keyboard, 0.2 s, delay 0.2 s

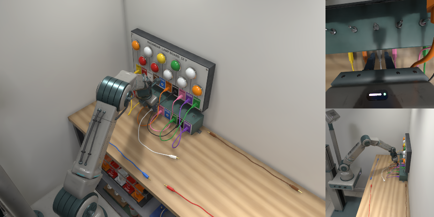R -47 919 1002, 23 94 25, 73 1 -68, 27. Base. Camera 960, 1 68 74, 100 -1 0

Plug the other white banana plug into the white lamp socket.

> a7 r21 s8
